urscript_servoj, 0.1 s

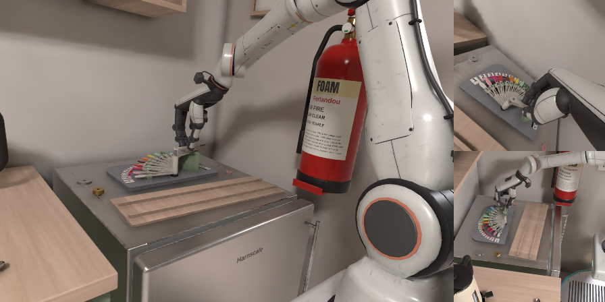R joints 11 18 95 13 39 -46, 718 -57 112, 0 0 -100, 98 17 0, 5, tips 21 54 177, 34 80 178, 8 80 178, -15 61 79, -31 60 72. Torso joints 432. Base. Camera -49 430 321, 74 -63 -24, -62 -78 11
servoj([0.1909, 0.3098, 1.6602, 0.2229, 0.6861, -0.8093])
rq_move(246)
set_thumb([0.021, 0.054, 0.177])
set_index([0.034, 0.080, 0.178])
set_middle([0.008, 0.080, 0.178])
set_ring([-0.015, 0.061, 0.079])
set_little([-0.031, 0.060, 0.072])
set_torso([0.432])
set_base([0.000, 0.000, 0.0000])

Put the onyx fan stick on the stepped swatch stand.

servoj([0.1892, 0.3118, 1.6628, 0.2250, 0.6800, -0.8073])
rq_move(255)
set_thumb([0.023, 0.069, 0.172])
set_index([0.033, 0.073, 0.175])
set_middle([0.008, 0.073, 0.175])
set_ring([-0.015, 0.062, 0.079])
set_little([-0.030, 0.059, 0.072])
set_base([0.000, 0.000, -0.0001])
